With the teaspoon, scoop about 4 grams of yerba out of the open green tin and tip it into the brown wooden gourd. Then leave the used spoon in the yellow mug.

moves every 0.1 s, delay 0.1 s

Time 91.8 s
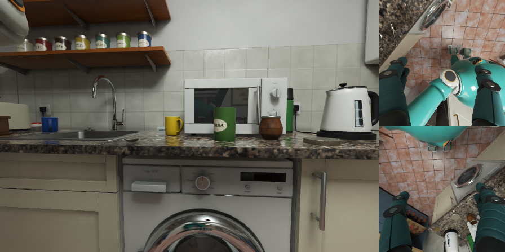C502 R534423263500600500435500576126t500425646i512574647m488574647e567401207 L481433303499600500565500424126t500575645i512426647m488426647e417412298

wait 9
L500501501500499499500t500499500i500501500m500501500
L499506504499495497500t500491500i500509500m500509500e494509511
L497511508498490494500t500488500i500512500m500512500e489518522
L495518514497484492500t500489500i500511500m500511500
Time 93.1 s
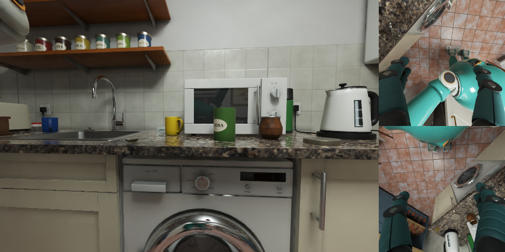C502 R534423263500600500435500576126t500425646i512574647m488574647e567401207 L481435304502600499569497428122t500570646i512431647m488431647e415414300

L493523518497477492500t500491500i500511500m500511500
L489527521497471496500t500493500i500511500m500511500e479528513
L485529524497467499500t500494500i500511500m500511500e479524506
L482530525498465501500t500494500i500511500m500511500e480518497
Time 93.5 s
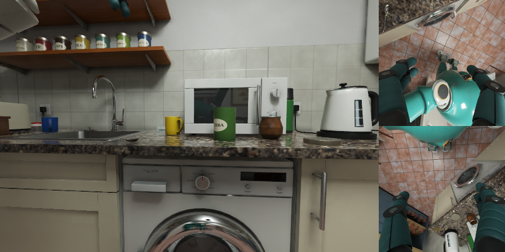C503 R534423263500600500435500576126t500425646i512574647m488574647e567401206 L478444311512599497587488453099t500559646i512443647m488443647e407425309

L480529526498465504500t500494500i500511497m500511497e482512490
L479528526497465505500t500493500i500511493m500511493e485504482
L479528525497464505500t500492499i500512487m500512487e487498478
L478528524497464505500t500491497i500512486m500512486e490501485
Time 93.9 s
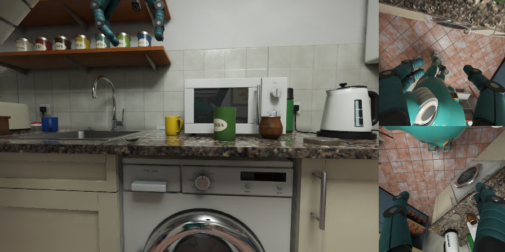C503 R534423263500600500435500576126t500425646i512574647m488574647e567401207 L469457323509600499599491505077t500552646i512458644m488458644e399431305

L478527525498465505500t500491494i500511490m500511490e492506493
L478528525498465505500t500491491i500511495m500511495e494504495
L478528525498465505500t500489488i500510499m500510499e496499492
L477527524498465505500t500489489i500505500m500505500e497501496
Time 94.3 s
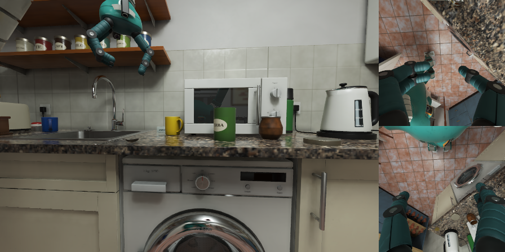C503 R534423263500600500435500576126t500425646i512574647m488574647e567401206 L458471335502600497579501562049t500539639i512473631m488473631e395433300

L477527524498464505500t500491493i500505500m500505500e499501498
L478528525499464504500t500493497i500504500m500504500e501497497
L477528524499465504500t500494499i500504500m500504500e500501501
L476528523499465504500t500495500e500502503
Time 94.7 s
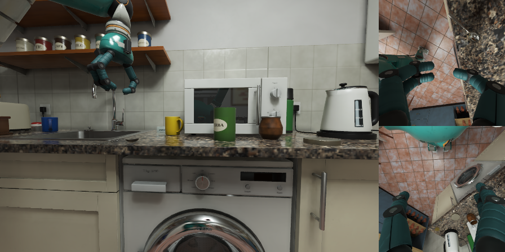C503 R534423263500600500435500576126t500425646i512574647m488574647e567401207 L448484345497600493534507594031t500528630i512480631m488480631e395432299

L476529523500465504500t500497500i500500499m500500499e502499502
L476529523501465503500t500495499i500502499m500502499e503496501
L476529521502465502500t500497500i500501500m500501500e503496501
L477529518504468501500t500497499i500502500m500502500
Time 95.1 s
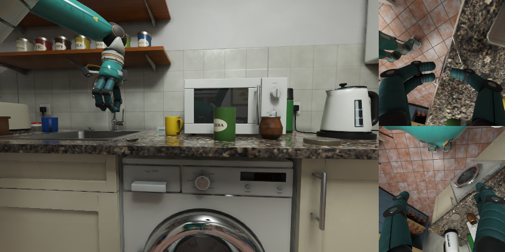C502 R534423263500600500435500576126t500425646i512574647m488574647e567401206 L437497356497600491481508598024t500523629i512482630m488482630e395432300

L479527514505473500500t500493497i500506498m500506498
L483523509506480498500t500498500i500501500m500501500
L488518504506486497500i500498501m500498501
L494509501504493498500
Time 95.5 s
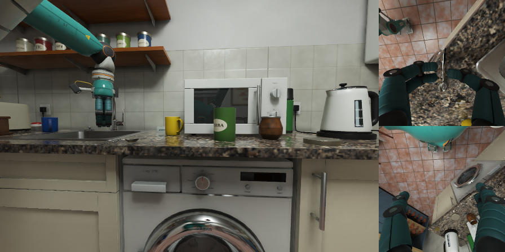C502 R534423263500600500435500576126t500425646i512574647m488574647e567401206 L429508361500600497446502584016t500518628i512485629m488485629e395431298

L498502500
hold
hold
L497506499501502500500t500499500i500501500m500501500
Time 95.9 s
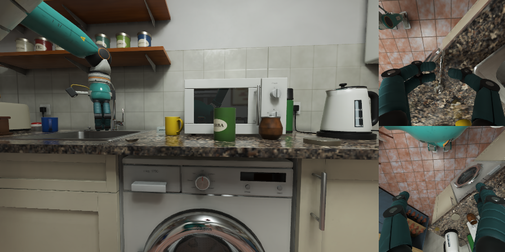C502 R534423263500600500435500576126t500425646i512574647m488574647e567401206 L428510361502600500443501582021t500519629i512482631m488482631e395431296

L495512499501504500500t500496499i500503499m500503499
L496516499t500498500i500501500m500501500
L499518500t500496499i500503499m500503499e499505505
L500517500t500501501i500500501m500500501
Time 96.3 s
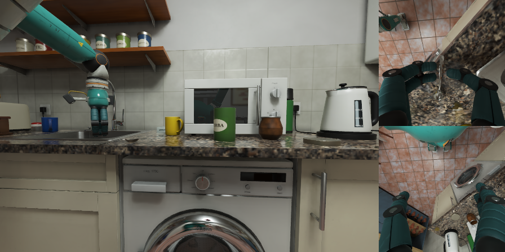C502 R534423263500600500435500576126t500425646i512574647m488574647e567401207 L427515361502600501446500584016t500517629i512483630m488483630e394431297

L500513500
L500510500
L500508500
L500507500
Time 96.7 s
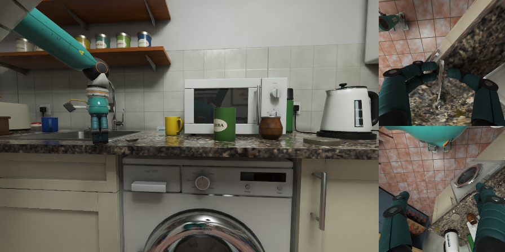C502 R534423263500600500435500576126t500425646i512574647m488574647e567401207 L427521361502600501446500584017t500518629i512483631m488483631e395432299

L500505500
hold
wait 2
L500503500t500496501i500505500m500504501
hold
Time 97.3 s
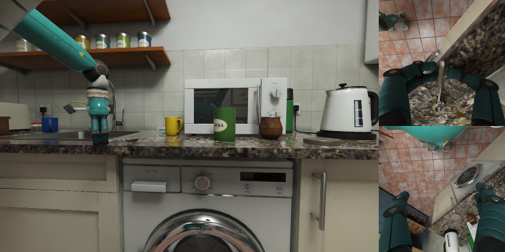C502 R534423263500600500435500576126t500425646i512574647m488574647e567401207 L427521361502600501446500584017t500518629i512483631m488484630e395433299

Lt500496501i500506500m500505501
Lt500497500i500506499m500505500
Lt500497500i500501499m500505500
Lm500505501
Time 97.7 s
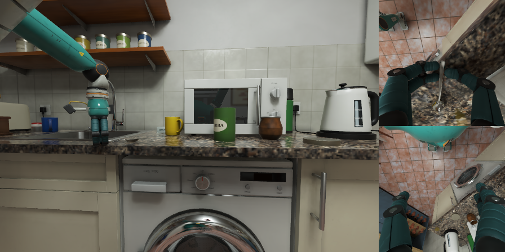C502 R534423263500600500435500576126t500425646i512574647m488574647e567401207 L427521361502600501446500584007t500513629i512488632m488489630e395433299

Lt500497501m500504501
Lt500501500i500503498m500499500
Lt500499499i500505498m500499500
hold
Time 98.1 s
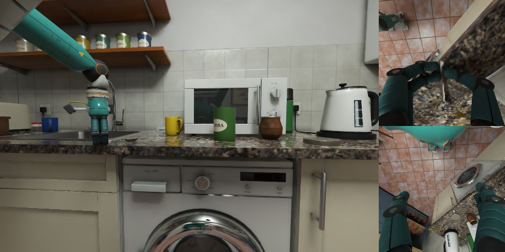C502 R534423263500600500435500576126t500425646i512574647m488574647e567401207 L427522361502600501446500584005t500512628i512487631m488492630e395433299

L500502501i500506498m500501500
L500499501
L499495501
L499493501
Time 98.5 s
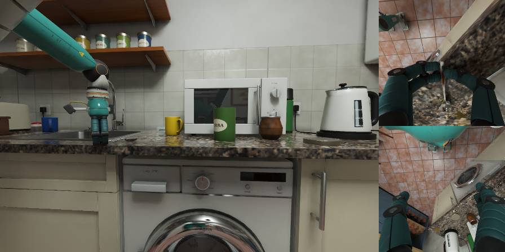C502 R534423263500600500435500576126t500425646i512574647m488574647e567401207 L427521360502600501446500584004t500512628i512488631m488492629e395432299

L500491501t500498499
L500490500t500498499i500501500
L500490500i500500501
L500490500t500497499m500501500
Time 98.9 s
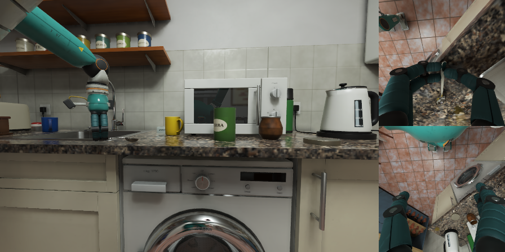C502 R534423263500600500435500576126t500425646i512574647m488574647e567401207 L427517361502600501446500584003t500512629i512491630m488492630e395432298

L500490500
L500493500i500501500m500502499
Lt500497498i500502500m500503499e498503499
hold
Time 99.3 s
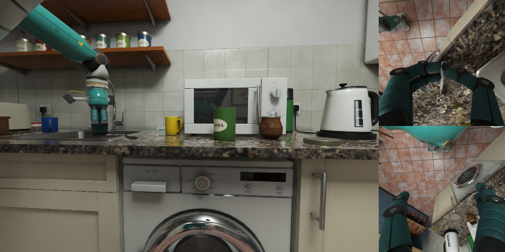C502 R534423263500600500435500576126t500425646i512574647m488574647e567401207 L427514361501600501446500584003t500511629i512491631m488492630e395431296

hold
L508496506499504501500t500496498
L517492512498509502500
L525488518498513503500
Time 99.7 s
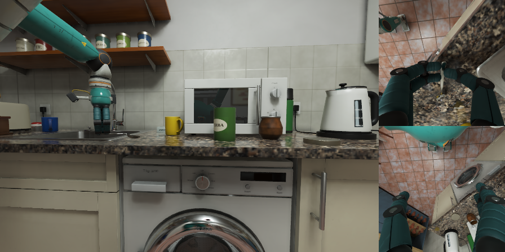C502 R534423263500600500435500576126t500425646i512574647m488574647e567401207 L429512363501600500450501586003t500512629i512491631m488492630e395432298

L532484522499516504500
L539480524500519505500e516514538
L544476526501520506500e520519542
L548473527503520508500e527523546
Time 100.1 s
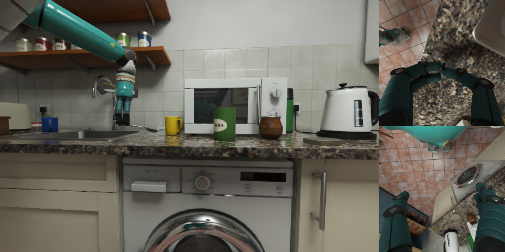C502 R534423263500600500435500576126t500425646i512574647m488574647e567401207 L441506371495600499470500595003t500511630i512491631m488492630e400436312

L550472525504520511500e534530548
L551469524505520512500e543536550
L548471521505518512500e551533545
L535478514505513509500e539517527
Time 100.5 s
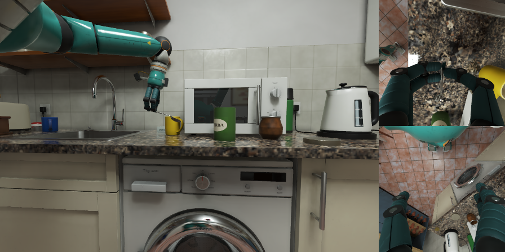C503 R534423263500600500435500576126t500425646i512574647m488574647e567401207 L465492384479597509505492600003t500511630i512491631m488492630e415449333

L521485507504508506500e524499511
L513490505503505505500e518490505
L513490505503505505500e516488503
L514491505502505504500e515489502
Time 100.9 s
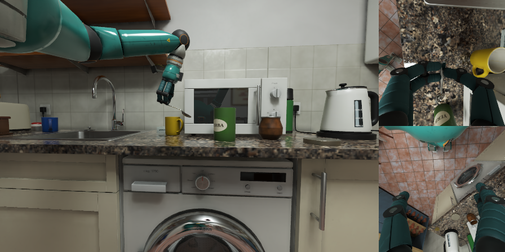C502 R534423263500600500435500576126t500425646i512574647m488574647e567401207 L475485388471594517518488598003t500511630i512491631m488492630e429451341

L513491504502504504500e515490502
L513490504503504504500e516490502
L519486505503507507500e523485501
L528479507504509511500e536478500
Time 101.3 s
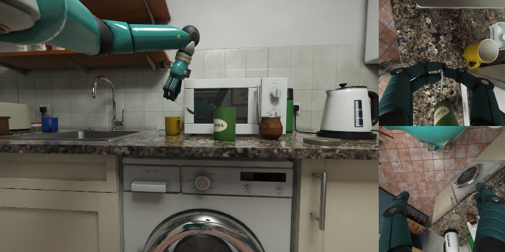C502 R534423263500600500435500576126t500425646i512574647m488574647e567401207 L481480390466591523526486596003t500511630i512491631m488492630e436447342

L536472508506511514500e546473497
L542466507508512517500e555470492
L546461506509513520500e563472487
L550460504510513522500e567478482
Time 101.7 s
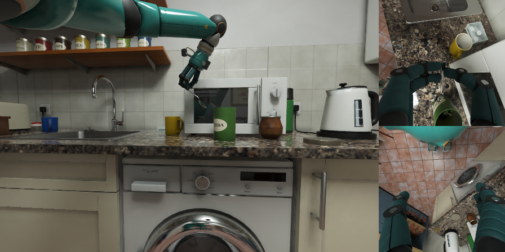C502 R534423263500600500435500576126t500425646i512574647m488574647e567401207 L495469393453581535542486589003t500511630i512491631m488492630e455435340

L551464502510512523500e568486478
L548474501510511523500
L542485500509509522500
L532500499507505518500
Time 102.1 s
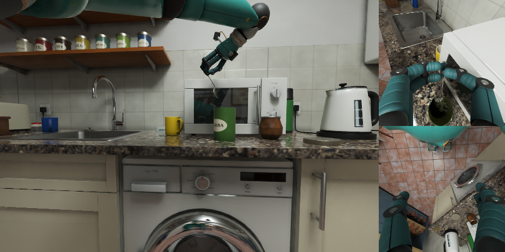C502 R534423263500600500435500576126t500425646i512574647m488574647e567401207 L516453395438556555562492578003t500511630i512491631m488492630e484429331

L522513499506502513500
L511513500504500507500
hold
L500501500
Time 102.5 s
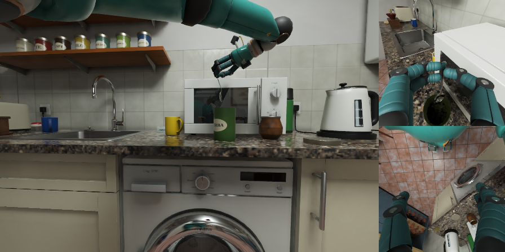C503 R534423263500600500435500576126t500425646i512574647m488574647e567401207 L526455395430537562566499575003t500511630i512491631m488492630e498435327

hold
L500501500500501500500
L501509500500502501500
L502520500500504503500
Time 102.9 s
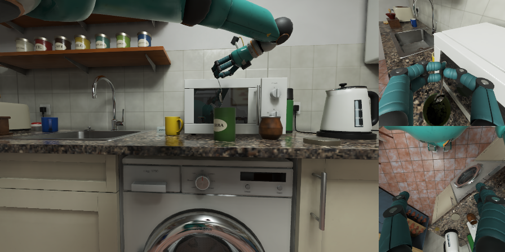C502 R534423263500600500435500576126t500425646i512574647m488574647e567401207 L526456395431537562566499575003t500511630i512491631m488492630e498435327

L502530499500506504500
L501536498501506504500
L501538499501505504500
L502535499501504503500
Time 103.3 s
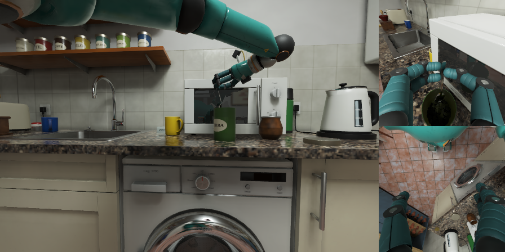C502 R534423263500600500435500576126t500425646i512574647m488574647e567401207 L527468394434533568572502570003t500511630i512491631m488492630e495438331

L502529500501503502500
L501523500500502501500
L501519500499502499500t500496496i500501500m500503497
L502516499499502498500
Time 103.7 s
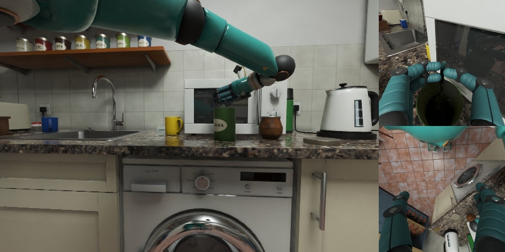C502 R534423263500600500435500576126t500425646i512574647m488574647e567401207 L528482394437530571575504566003t500511630i512491631m488492630e495443333

L503511498497502495500
L505505497495502493500
L504501498495501492500
L503502498494500491500
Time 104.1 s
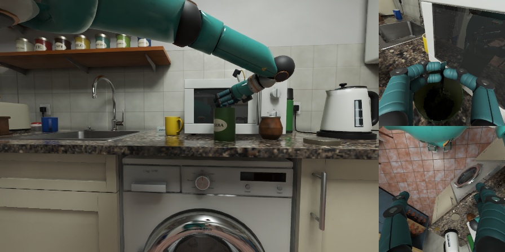C502 R534423263500600500435500576126t500425646i512574647m488574647e567401207 L529486393441538571577501563003t500511629i512491631m488492629e494443334

L505502497495501493500
L509501494498502496500m500502500
L508500494t500497498i500503498m500501501
hold
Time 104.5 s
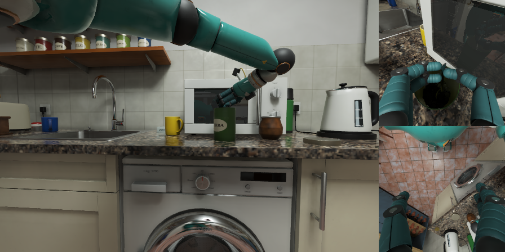C502 R534423263500600500435500576126t500425646i512574647m488574647e567401207 L532487392446547570578497562002t500511629i512492631m488493628e492442335

L501500500
Lt500499500m500502500
hold
hold
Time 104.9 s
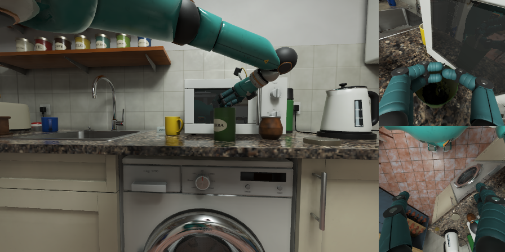C502 R534423263500600500435500576126t500425646i512574647m488574647e567401207 L533487391446547570578497562000t500509627i512493630m488493629e493442334

hold
hold
Lt500498500
hold
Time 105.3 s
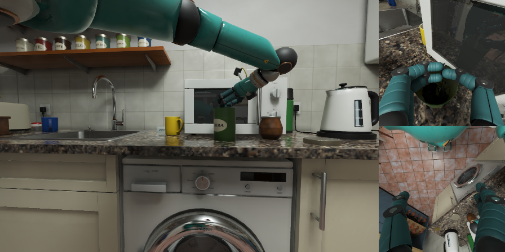C502 R534423263500600500435500576126t500425646i512574647m488574647e567401207 L533487391446547570578497562000t500509628i512494630m488494630e493442334

Lm500502499
Li500502500
hold
Lm500503499
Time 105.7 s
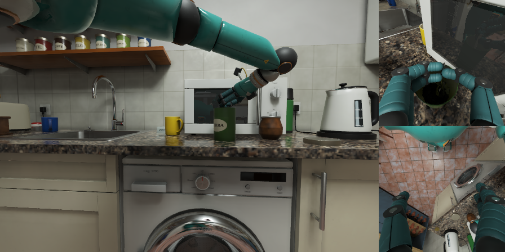C502 R534423263500600500435500576126t500425646i512574647m488574647e567401207 L533487391446547570578497562000t500509628i512494630m488494630e493442335

Lt500498499
hold
Lm500503498
hold
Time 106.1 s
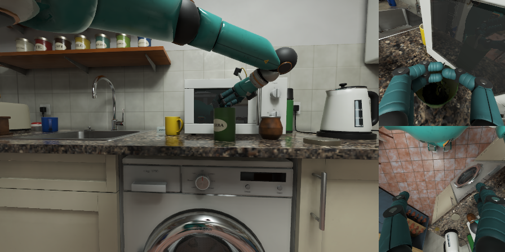C502 R534423263500600500435500576126t500425646i512574647m488574647e567401207 L533487391446547570578497562000t500509629i512494630m488494630e493442335

hold
hold
hold
hold
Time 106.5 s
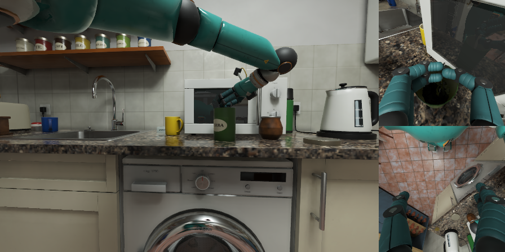C502 R534423263500600500435500576126t500425646i512574647m488574647e567401207 L533487391446547570578497562000t500509629i512494630m488494630e493442335

hold
hold
hold
hold
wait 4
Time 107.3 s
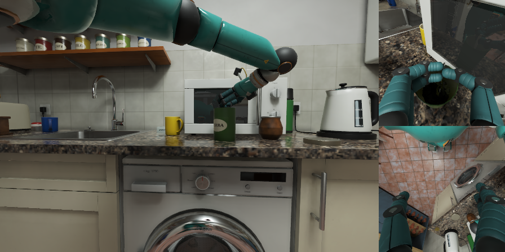C502 R534423263500600500435500576126t500425646i512574647m488574647e567401207 L533487391446547570578497562000t500509629i512494630m488494630e493442335

hold
Lt500497498i500501500
hold
hold
hold
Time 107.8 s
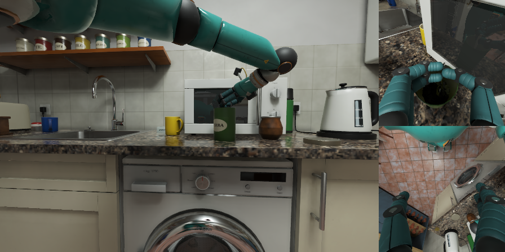C502 R534423263500600500435500576126t500425646i512574647m488574647e567401207 L533487391446547570578497562000t500509629i512494631m488494630e493442335

hold
hold
hold
hold
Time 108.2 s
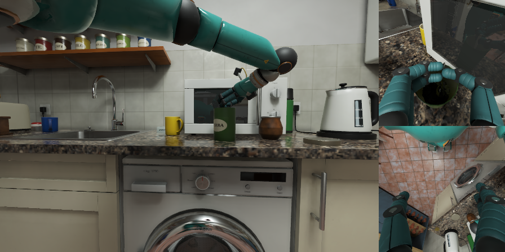C502 R534423263500600500435500576126t500425646i512574647m488574647e567401207 L533487391446547570578497562000t500509629i512494631m488494630e493442335

hold
hold
hold
hold
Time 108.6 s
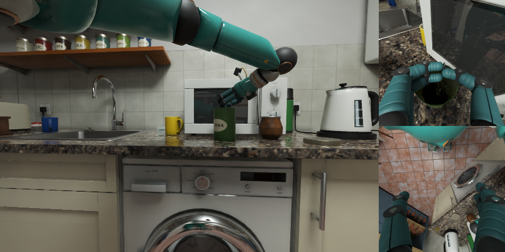C502 R534423263500600500435500576126t500425646i512574647m488574647e567401207 L533487391446547570578497562000t500509629i512494631m488494630e493442335

hold
hold
hold
hold
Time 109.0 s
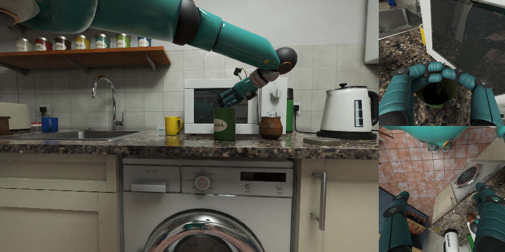C502 R534423263500600500435500576126t500425646i512574647m488574647e567401207 L533487391446547570578497562000t500509629i512494631m488494630e493442335

hold
hold
hold
hold
